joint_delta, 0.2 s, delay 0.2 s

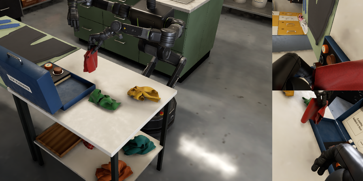R joints 128 80 -93 105 113 -77 -17, 446 -351 211, 0 0 -100, 70 71 0, 26, tips 15 26 124, 24 67 126, 6 68 125, -10 40 66, -21 39 59. L joints 113 20 -91 92 73 -45 -22, 601 -69 200, 71 0 -71, 0 100 0, 0, tips 14 -36 126, 22 -51 126, 7 -49 127, -10 -43 56, -22 -42 51. Torso joints 181. Base. Camera 1643 998 1044, -65 -45 -61, -59 81 3

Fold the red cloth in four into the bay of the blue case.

R500500500500500500500501i500500500m500500500r500500500l500500500 Lt504468486i498516493m498516491r500500500l501500500 B500500500
